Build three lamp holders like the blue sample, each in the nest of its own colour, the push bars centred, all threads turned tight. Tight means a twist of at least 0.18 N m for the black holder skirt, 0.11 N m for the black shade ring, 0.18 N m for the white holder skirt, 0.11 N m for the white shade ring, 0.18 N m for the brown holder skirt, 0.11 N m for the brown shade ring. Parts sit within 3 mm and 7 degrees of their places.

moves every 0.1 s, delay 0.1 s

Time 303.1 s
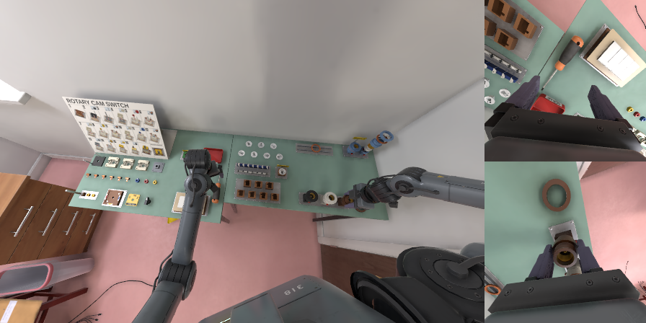C567 R619695281500600500459500409045e646562250 L461680303500600500406500467094e448649218

R500500500500554500500
R499500500500554500500
R499500501500553500500
R499500501500553500500
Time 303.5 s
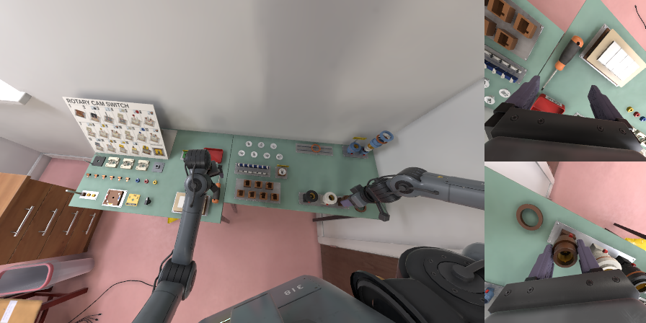C567 R619695281500600500405500468045e646563249 L461680303500600500406500467094e448649218

R500500501500554501500
R500500501500554501500e501503496
R500500500500554500500
R500500500500551500500
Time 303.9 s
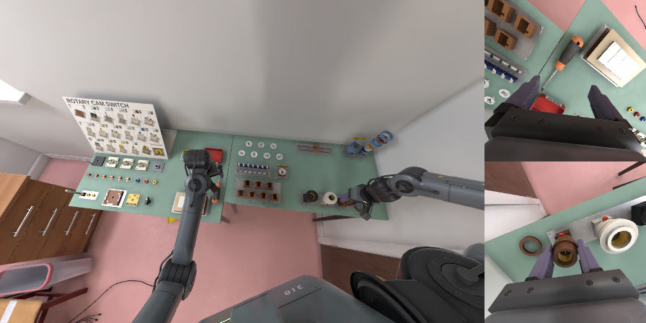C567 R619695281500600499412500547045e647564248 L461680303500600500406500467094e448649218

R500500500500535500500
R500500501500517500510
R500500500500506500508
hold
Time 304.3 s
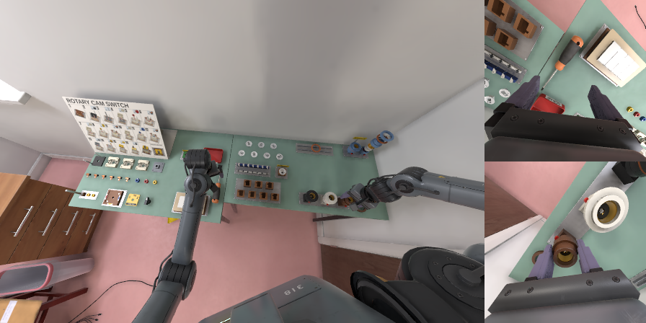C567 R619695281499600499433500574045e647564248 L461679303500600500406500467094e448649218

hold
R500500500500496500500
R500500500500477500500
R500500500501457500500
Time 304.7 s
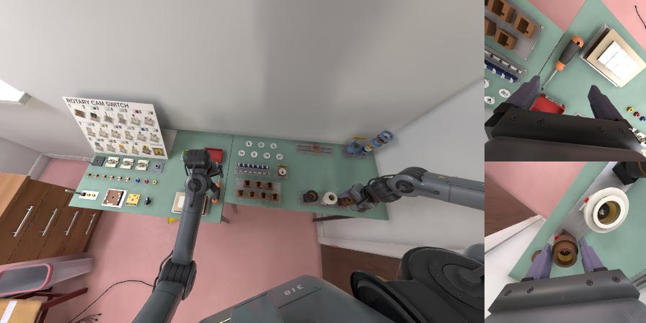C567 R619695281499600500428500569053e647564248 L461679304500600500406500467094e448649218

R500500500501449500500
R500500500500447500500
R499500500500446500500e500500501
R500500500500446500500
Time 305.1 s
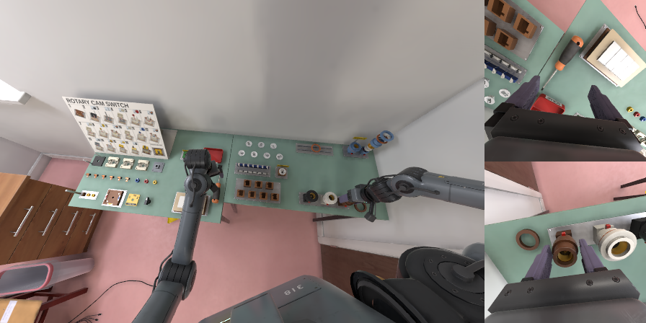C567 R619695281499600500401499489053e647563249 L461679304500600500406500467094e448649218

R500500500500446500500
R500500500500446500500
R500500500500447500500
R500500500501447500500e500499500
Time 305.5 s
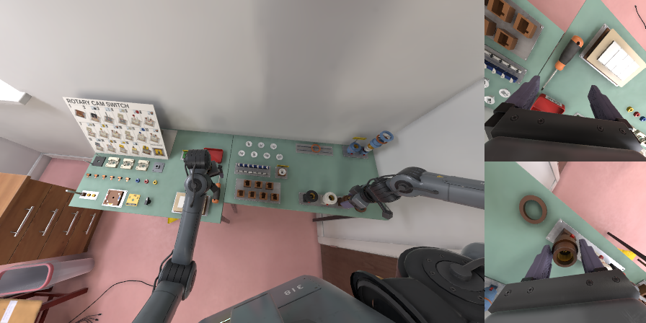C567 R621692282499600499440499420053e649560250 L463677305500600500405500468094e450646219

R500500500501446500500
R501499500500446500500
R500500500500447500500
R500500500500447500500
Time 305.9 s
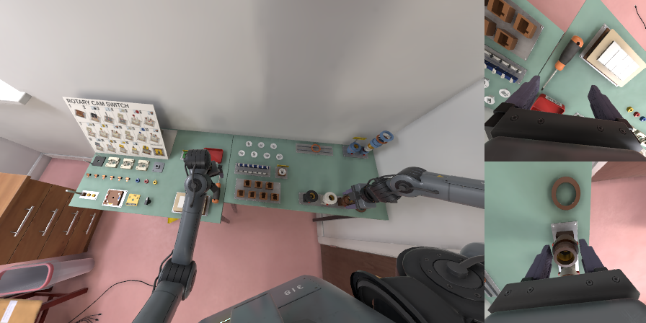C567 R619695281499600500518500402053e646562250 L461680304500600500406500467094e448649218

R500500500500446500500e500501500
R500500500501446500500
R500500500501447500500
R500500499500447500500
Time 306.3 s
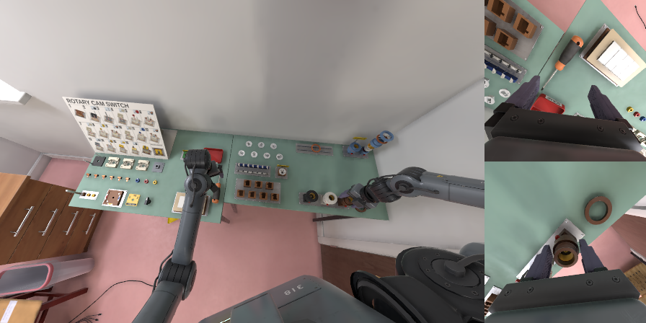C567 R619695281500600500584500445053e646562250 L461680303500600500406500467094e448649218

R500500500500446500500
R500500500500446500500
R500500500500446500500
R500500500500447500500e500501500
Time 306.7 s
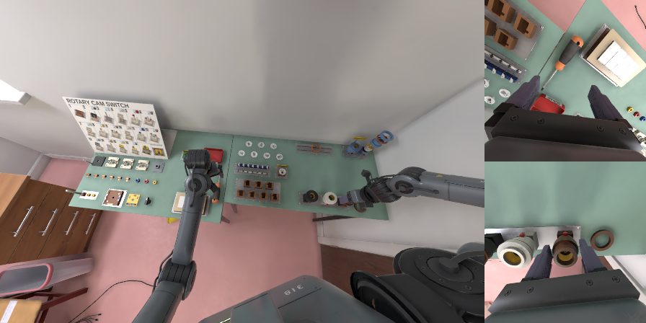C567 R619695281500600500599500514053e646561251 L461680304500600500406500467094e448649218

R500500500500447500500
R500500501500446501500
R500500500500446501500
R500500500501446500500
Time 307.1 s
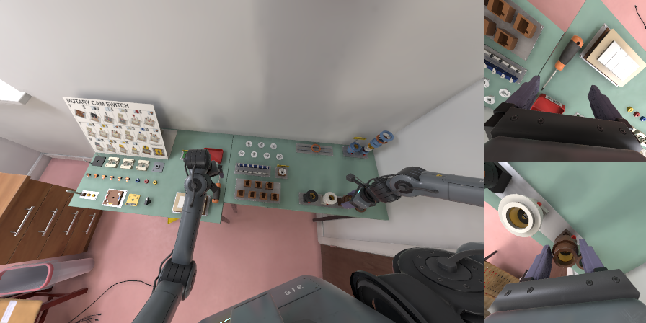C567 R619695282499600500549501587053e646561252 L461680304500600500406500467094e448649218

R500500499501446500500
R500500500500450500483e500501500
R500500501500466500500
R500500501500483500500
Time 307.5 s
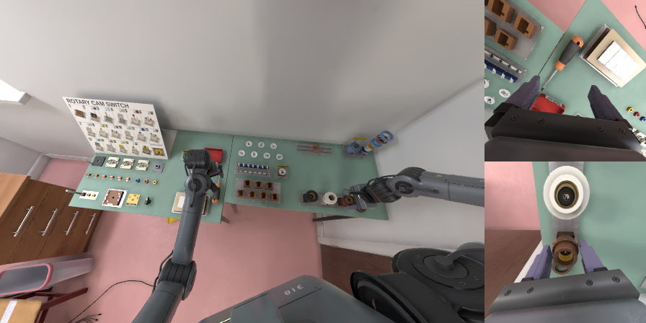C567 R619695281500600500482500598047e645561252 L461680304500600500406500467094e448649218

R500500500500493500500
hold
hold
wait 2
R500500500500523500500
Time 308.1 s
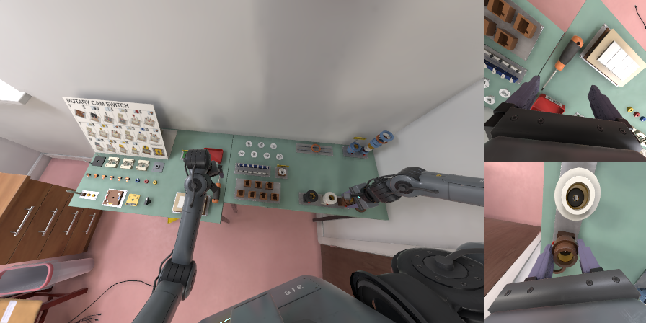C567 R619695281500600500476500597046e645561252 L461680304500600500406500467094e448649218

R500500500500546500500
R500500500500553500500
R500500500500553500500
R500500500500553500500
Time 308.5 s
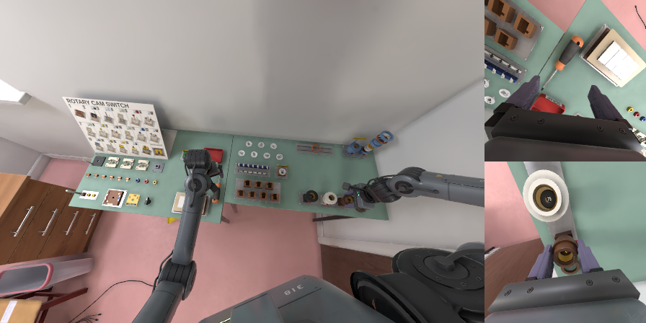C567 R622692282500600500539500592046e648558252 L463677305500600500405500468094e450646219

R500500500500554500500
R500500500500554500500e501503497
R499500500499554500500
R499500500500554500500
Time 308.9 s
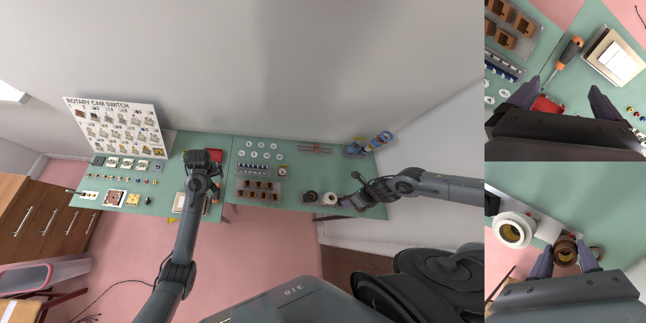C567 R622692282500600500594500534046e648559252 L463677305500600500405500468094e450646219

R499500500500553500500
R499500500500554501500
R499500500500554501500
R499500500500554500500
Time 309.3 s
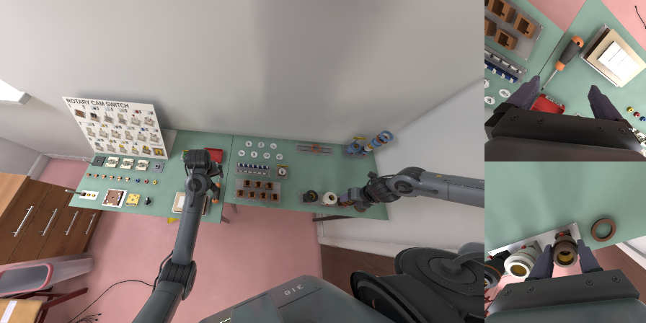C567 R619695281500600500589500455046e646562251 L461680304500600500406500467094e448649218

R499500500500553500500e501503497
R499500500500553501500
R499500500500554501500
R499500500500554500500
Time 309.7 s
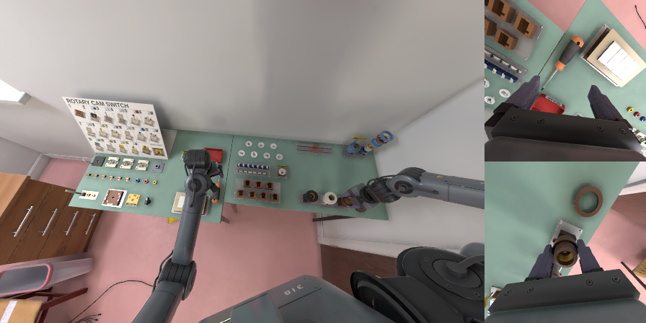C567 R622692282500600500528500404046e649560250 L463677305500600500405500468094e450646219

R499500501500554500500
R499500501500554501500
R499500501500554501500
R500500501500554500500e501503497
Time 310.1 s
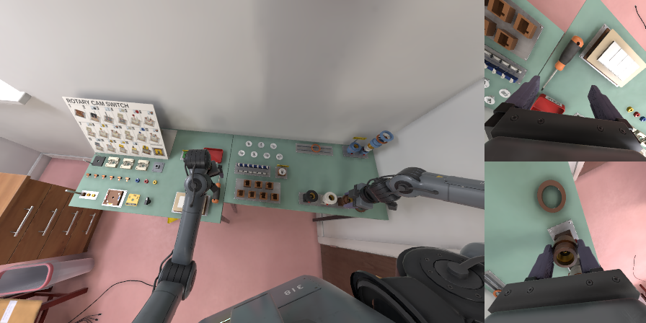C567 R619695281500600500449500414046e646563250 L461680303500600500406500467094e448649218

R500500501500553500500
R500500501500554500500
R500500501500554500500
R500500501500554500500
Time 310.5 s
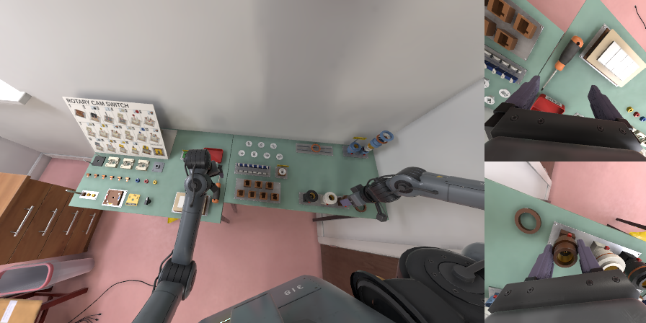C567 R619695281500600499402500478046e646564249 L461680303500600500406500467094e448649218

R500500501501553500500
R500500500501553500500e501502496
R500500500500551500500
R500499501500535500500
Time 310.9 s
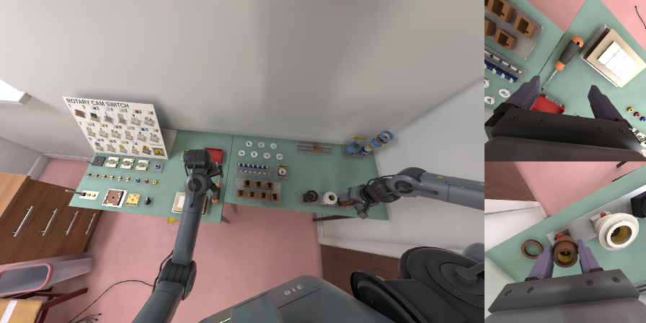C567 R619695281500600500417500556046e647564248 L461680303500600500406500467094e448649218

R500499500500517500510
R500500500500507500507
hold
hold
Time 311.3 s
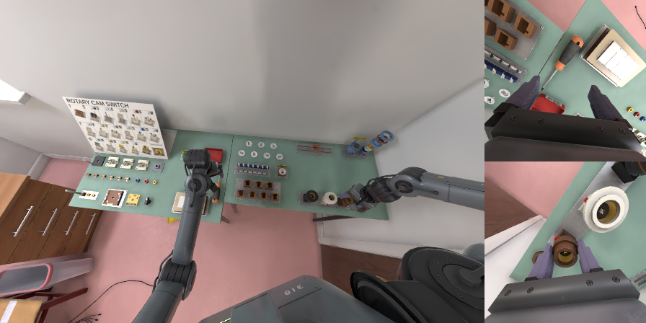C567 R619695281500600500434500575056e647564248 L461679304500600500406500467094e448649218

R500500500500496500500
R500500500500479500500
R500500500500461500500
R500500500500454500500
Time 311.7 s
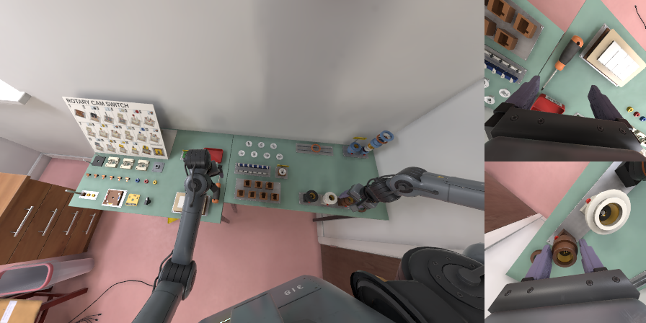C567 R619695281500600500419500559053e647564248 L461679304500600500406500467094e448649218

R500500500500452500500
R500500500500452501500
R500500500500452501500e501501497
R500500500501452500500
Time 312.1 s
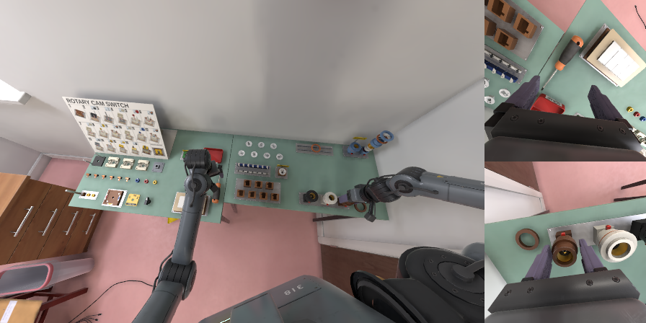C567 R619695281499600499401499490053e647564249 L461679304500600500406500467094e448649218

R500500500501452500500
R500500499500452500500
R500500500500452500500
R500500500500452500500
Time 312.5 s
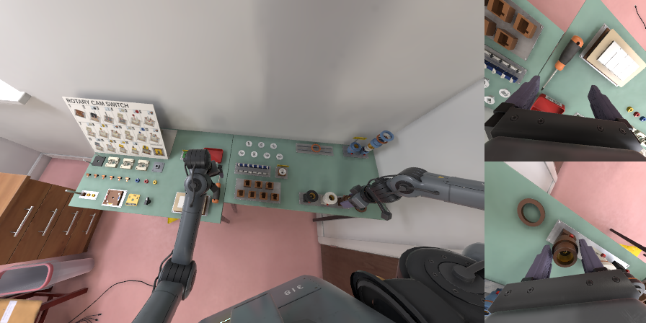C567 R619695281499600500433499426053e646563249 L461679304500600500406500467094e448649218

R500500500500452500500
R500500500500452500500
R500500501501452500500
R500500500501452500500
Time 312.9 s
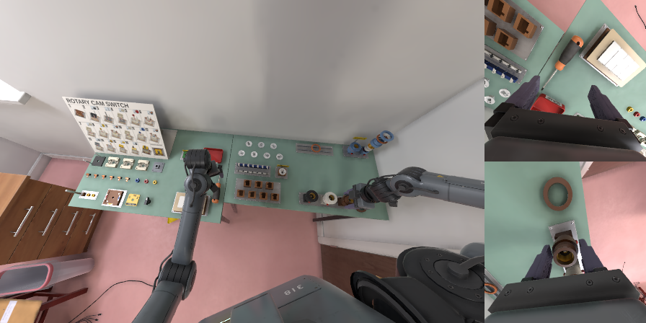C567 R619695281499600500500500400053e646562250 L461679304500600500406500467094e448649218

R500499500500455500483
R500500500500468500500
R500500500500483500500
R500500500500494500500
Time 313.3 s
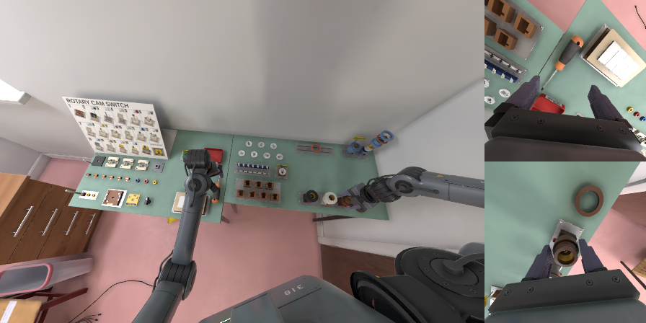C567 R619695281499600500554500416048e646562251 L461679304500600500406500467094e448649218

hold
hold
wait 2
R500500500500522500500
R500500500500543500500e501503497
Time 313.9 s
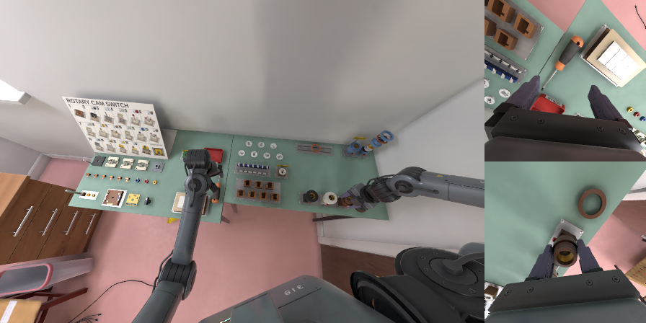C567 R619695281500600499552500415045e646562251 L461679303500600500406500467094e448649218

R500500500500551500500
R500500500500551500500
R500500500500551500500
R500500500500551500500
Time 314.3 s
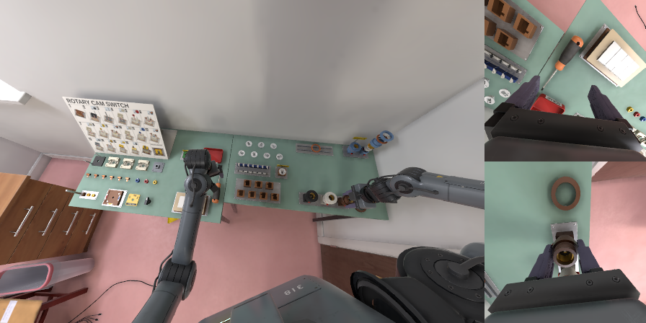C567 R619695281500600500479500402045e646563250 L461680304500600500406500467094e448649218

R500500500500552500500
R500500500499552500500
R500500500499551500500e501504497
R500500500500549500500
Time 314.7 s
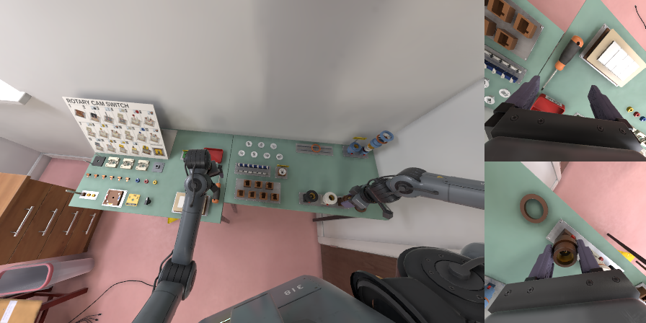C567 R619695281500600500416500446045e646564249 L461680304500600500406500467094e448649218

R500500500500539500500
R500500500500529500500
R499500500500524500500
R499500500500523500500
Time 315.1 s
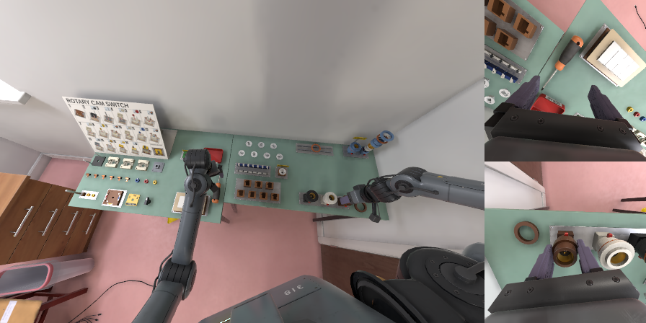C567 R619695281500600500400500498045e647563249 L461679304500600500406500467094e448649218

R499500500500523500500
R499500500500522501500
R500500500500515501500
hold
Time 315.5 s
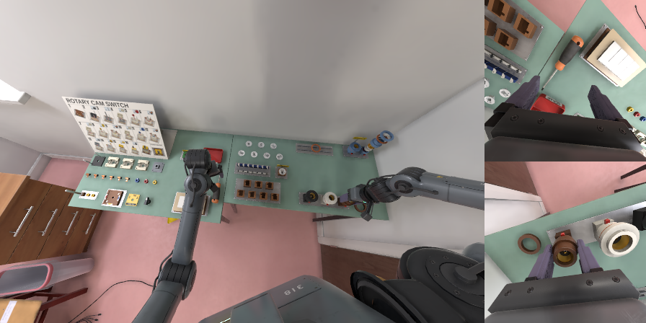C567 R622692282500600500404500528046e649561249 L463676305500600500405500468094e450646219

hold
hold
R499500499500502500511
hold
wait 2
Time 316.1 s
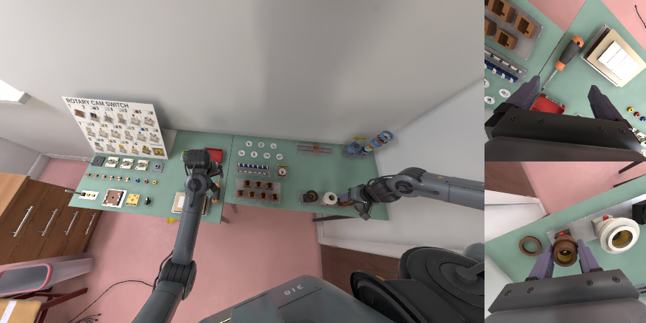C567 R622692282500600500405500530045e649561249 L463676305500600500405500468094e450646219

hold
hold
hold
R501500501500501500500
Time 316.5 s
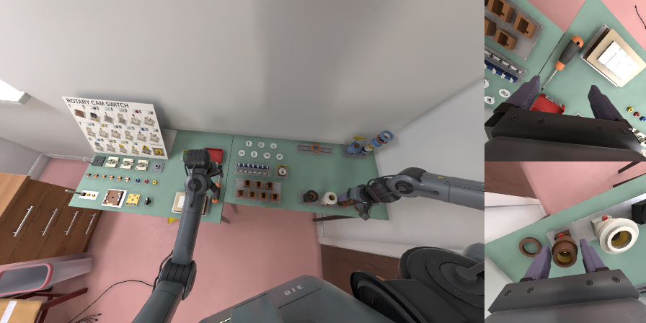C567 R619695281500600500405500531056e647563248 L461679304500600500406500467094e448649218

hold
R500500500
hold
R500494500500500500508
R500483500
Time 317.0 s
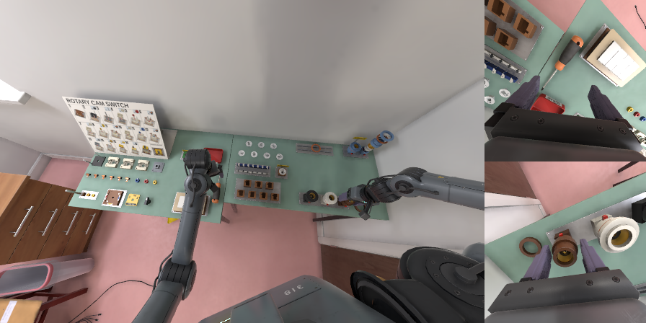C567 R619695281500600500405500531056e647563248 L461679304500600500406500467094e448649218

R499475502
R499471505
R497477514501499500500
R494490526501497500500
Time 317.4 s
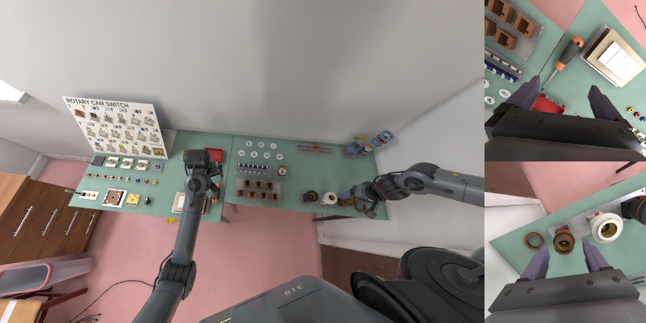C567 R619684283500600500405500531064e647558243 L461679304500600500406500467094e448649218

R491502537502496499500
R488507546503496499500
R487509550503496499500
R487510551503495499500
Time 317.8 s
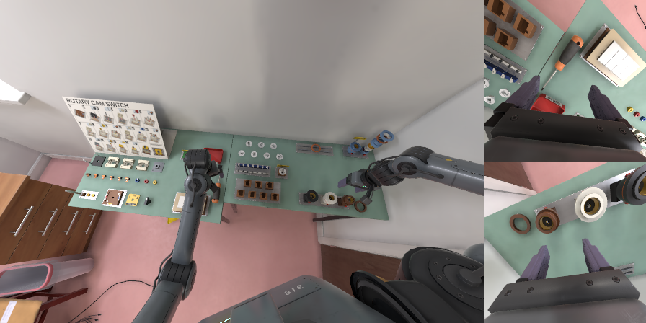C567 R617682301501600504403499526064e648564254 L463677305500600500405500468094e450646219

R488510551504495499500
R488509550504495499500
R487509551504495499500
R487509551503495499500e481519532
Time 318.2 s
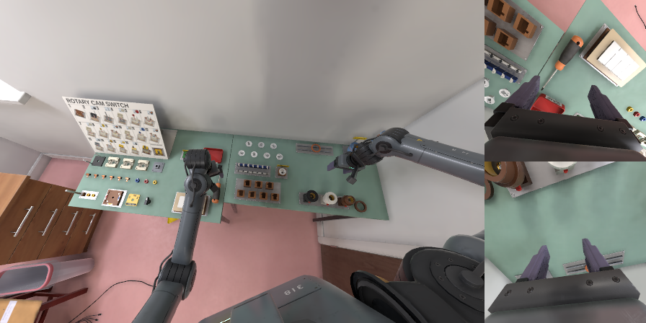C567 R612686323501600509402500519064e642575268 L463677305500600500405500468094e450646219

R488510551503495499500
R488509552504496499500
R488510546504496500500
R489508542503496500500
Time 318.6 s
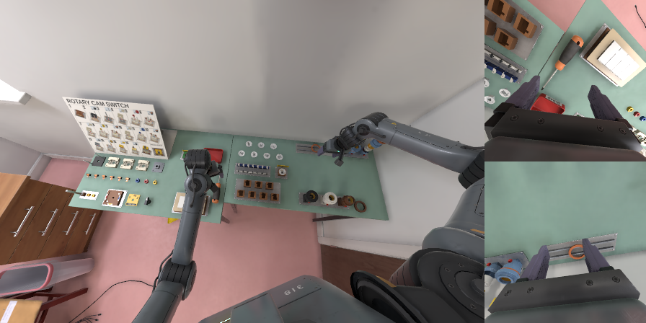C567 R606691346501599514401500512064e632583281 L463677305500600500405500468094e450646219

R493508533502497499500
R495510521502498499500
R498510509
R500506502
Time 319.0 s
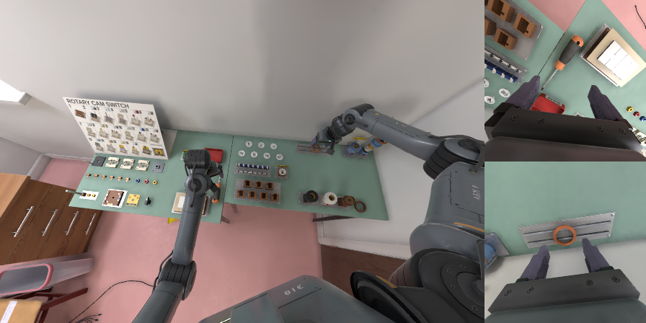C567 R603695359501599517400500508064e625588288 L463677305500600500405500468094e450646219

hold
hold
hold
hold
hold
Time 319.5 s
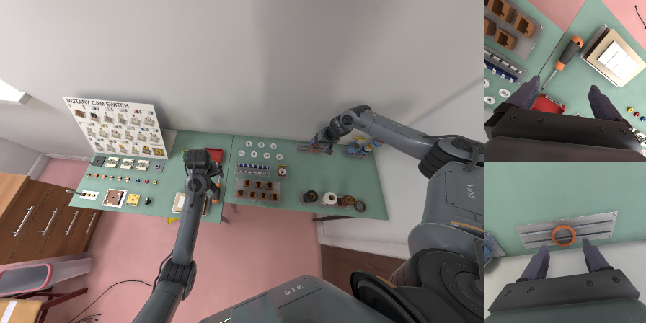C567 R600698358501599517400500507064e622591287 L461680304500600500406500467094e448649218

R500507500
R500514499
R499516499
R500514500
